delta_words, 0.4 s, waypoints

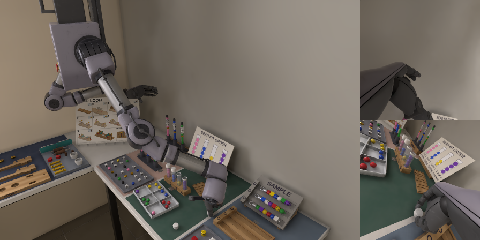R 99 780 806, 0 100 0, 14 0 99, 3, tips 10 34 123, 22 61 125, 5 43 71, -11 40 63, -27 38 57. L -196 456 1387, 75 22 -62, -65 37 -66, 96, tips 15 12 123, 26 -105 124, 5 -106 125, -16 -106 121, -40 -102 103. Base. Camera 1560, -1 41 91, 100 3 0

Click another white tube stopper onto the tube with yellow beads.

R left 19 up 54 away 17 tipaway 0 close 3t506516494i498483492m500500498r500500498l500500498 L right 0t500500500r500500500 B500500500
